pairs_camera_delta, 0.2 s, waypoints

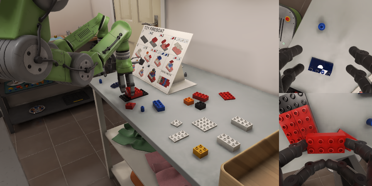R -59 -13 963, 6 90 43, 25 40 -88, 57, tips 18 -36 146, 18 37 147, -18 6 140, -18 -6 140. L -173 -120 1168, 6 90 44, 46 -41 78, 78, tips 19 47 146, 18 -47 147, -18 -47 146, -18 47 147. Base. Camera 469, -7 -90 -44

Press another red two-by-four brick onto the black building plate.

R: position x=-22 y=-6 z=+19 rotation rx=-0.3 ry=-9.9 rz=-4.9 grip=-15 thumb thumb_x=+0 thumb_y=+26 thumb_z=-7 index index_x=+0 index_y=-38 index_z=-12 middle middle_x=+0 middle_y=-3 middle_z=-1 ring ring_x=+0 ring_y=+3 ring_z=-1 | L: position x=+0 y=+0 z=+0 grip=-1 thumb thumb_x=+0 thumb_y=+0 thumb_z=+0 index index_x=+0 index_y=+0 index_z=+0 middle middle_x=+0 middle_y=+0 middle_z=+0 | base forward=+0 left=+0 turn_left=+0.0
